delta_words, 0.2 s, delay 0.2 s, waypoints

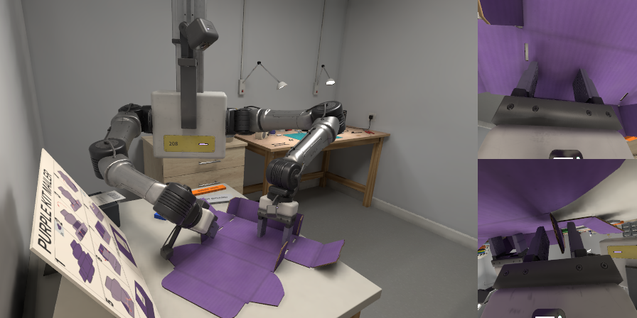R -70 403 675, 35 71 62, -87 0 49, 34. L 114 419 676, -10 98 -18, -87 0 50, 62. Base. Camera 437, 1 29 96, 100 -4 0

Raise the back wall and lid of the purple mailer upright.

R left 2 down 1 away 1 tipaway 0 close 34 L left 2 down 12 away 2 tipaway 0 open 1 B500500500
